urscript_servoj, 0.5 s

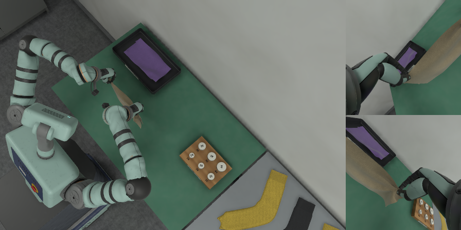R joints 154 69 -98 116 -115 94 -127, 529 -106 196, 0 0 -100, 100 -5 0, 0, tips 12 34 103, 14 45 104, 5 38 53. L joints 138 67 -78 114 120 -104 108, 539 92 197, 0 1 -100, -100 5 0, 0, tips 14 -32 103, 14 -44 104, 6 -38 53. Torso joints 74. Base. Camera 328 -551 1555, 22 23 -95, 75 -66 1
servoj([2.6881, 1.1959, -1.7027, 2.0283, -2.0046, 1.6382, -2.2113]) # right
rq_move(255) # right
set_thumb([0.012, 0.034, 0.103]) # right
set_index([0.014, 0.045, 0.104]) # right
set_middle([0.005, 0.038, 0.053]) # right
servoj([2.4028, 1.1656, -1.3570, 1.9840, 2.1005, -1.8176, 1.8831]) # left
rq_move(255) # left
set_thumb([0.014, -0.032, 0.103]) # left
set_index([0.014, -0.044, 0.104]) # left
set_middle([0.006, -0.038, 0.053]) # left
set_torso([0.074])
set_base([0.000, 0.000, 0.0000])

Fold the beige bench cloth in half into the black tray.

servoj([2.6896, 1.2061, -1.7022, 2.0363, -2.0044, 1.6380, -2.2117]) # right
set_thumb([0.014, 0.043, 0.099]) # right
set_index([0.015, 0.036, 0.100]) # right
servoj([2.4093, 1.1588, -1.3592, 1.9838, 2.1040, -1.8217, 1.8907]) # left
set_thumb([0.014, -0.043, 0.099]) # left
set_index([0.016, -0.033, 0.099]) # left
set_base([0.041, 0.121, 0.0009])
